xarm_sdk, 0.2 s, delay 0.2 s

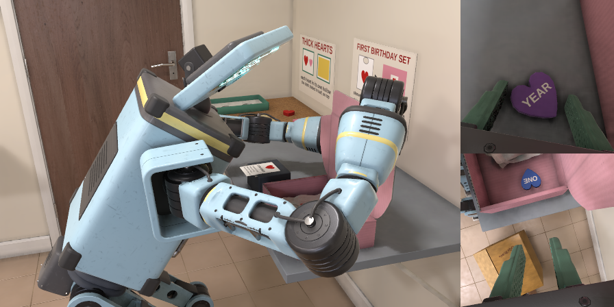R 453 -314 245, 6 27 -96, 100 -4 5, 30. L 635 -8 17, -13 -70 -70, -98 18 0, 69. Base. Camera -28 -1101 672, 21 90 -37, 97 -24 -4
right.set_servo_cartesian([453.0, -314.1, 245.3, 177.0, -15.7, 88.3])
right.set_gripper_position(235)
left.set_servo_cartesian([634.5, -8.0, 16.8, -179.9, -45.6, -100.3])
left.set_gripper_position(533)
base.move(0.0, 0.0, 0.0)

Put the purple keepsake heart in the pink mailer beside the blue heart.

right.set_servo_cartesian([453.0, -314.2, 245.6, 177.0, -15.7, 88.3])
left.set_servo_cartesian([634.7, -7.6, 16.7, -179.9, -45.6, -100.3])
left.set_gripper_position(470)
base.move(0.1, 0.1, 0.0)
